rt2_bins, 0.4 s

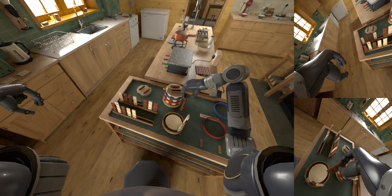R 458 -224 336, 1 0 -100, 56 83 1, 5, tips 15 37 125, 24 57 126, 7 57 126, -10 42 56, -22 42 51. L 313 435 453, 0 0 -100, -100 0 0, 23, tips 15 -28 124, 24 -66 125, 6 -65 125, -10 -40 66, -21 -39 59. Base. Head 0 52. Camera 109 2 771, 62 0 -78, 0 -100 0

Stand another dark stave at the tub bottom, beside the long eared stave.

0 124 73 80 127 128 205 255 128 128 128 128 128 128 128 128 128 128 128 128 128 128 128 128 127 128 128 128 128 195 128 128 128 128 128 128 128 128 128 128 128 128 128 128 128 128 128 128 128 128
